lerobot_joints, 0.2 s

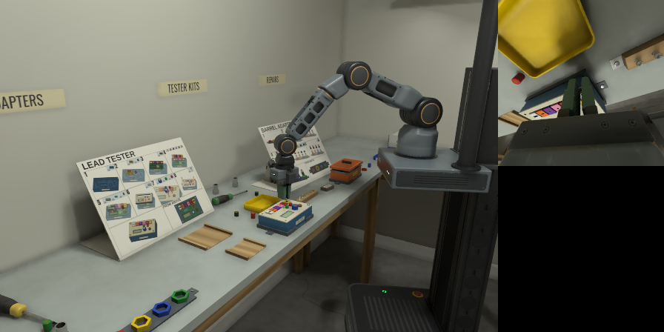R joints -21 58 82 3 39 -115, 554 194 62, 0 3 -100, -73 -69 -2, 7. Torso joints 584. Base. Camera 479 1469 540, 15 -95 -28, -99 -16 -1
{"j1.pos": -20.8, "j2.pos": 57.9, "j3.pos": 82.1, "j4.pos": 2.7, "j5.pos": 39.2, "j6.pos": -114.6, "grip.pos": 8, "t1.pos": 584.4, "forward.pos": 0.0, "left.pos": 0.0, "turn_left.pos": 0.0}

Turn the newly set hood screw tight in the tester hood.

{"j1.pos": -20.8, "j2.pos": 57.8, "j3.pos": 82.3, "j4.pos": 2.9, "j5.pos": 39.0, "j6.pos": -114.6, "grip.pos": 0, "t1.pos": 584.3, "forward.pos": 0.1, "left.pos": 0.0, "turn_left.pos": 0.0}
